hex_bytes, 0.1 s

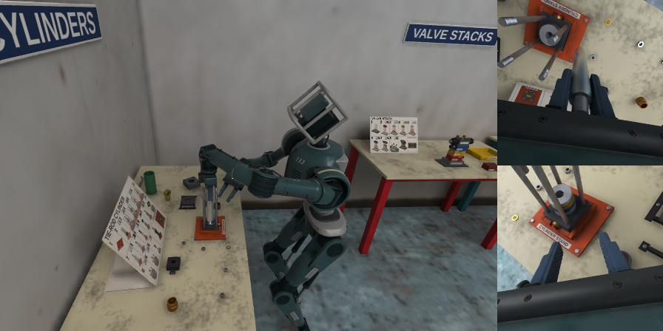R -84 856 1194, -49 65 -59, -77 0 63, 52. L -133 711 1001, 0 100 -1, 26 -1 -97, 25. Base. Camera 967, 2 48 88, 100 -5 0

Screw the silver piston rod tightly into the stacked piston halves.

84E79D8CE80487D806867800800800800800800DAE800800800
